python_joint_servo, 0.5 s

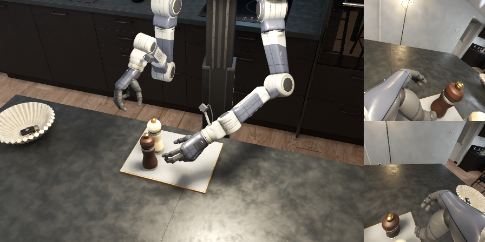R joints 22 13 -14 125 -10 -98 49, 454 -279 1173, 30 23 -93, 60 -80 0, 45, tips 15 17 125, 24 77 125, 7 77 125, -10 40 66, -21 39 59. L joints 15 37 -58 62 79 -35 11, 551 -109 1058, -21 -80 -56, -97 25 0, 69, tips 15 -5 124, 24 -89 125, 7 -89 125, -10 -40 66, -21 -39 59. Torso joints 800. Base. Camera 1462 131 2014, -74 -16 -66, -18 98 -3
right.servo_j([0.377, 0.228, -0.249, 2.190, -0.175, -1.704, 0.855])
right.gripper.move(0.045)
right.move_thumb(0.015, 0.017, 0.125)
right.move_index(0.024, 0.077, 0.125)
right.move_middle(0.007, 0.077, 0.125)
right.move_ring(-0.010, 0.040, 0.066)
right.move_little(-0.021, 0.039, 0.059)
left.servo_j([0.258, 0.639, -1.006, 1.088, 1.381, -0.602, 0.194])
left.gripper.move(0.069)
left.move_thumb(0.015, -0.005, 0.124)
left.move_index(0.024, -0.089, 0.125)
left.move_middle(0.007, -0.089, 0.125)
left.move_ring(-0.010, -0.040, 0.066)
left.move_little(-0.021, -0.039, 0.059)
torso.move(0.800)
base.move(0.000, 0.000, 0.000)

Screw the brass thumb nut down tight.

finish()
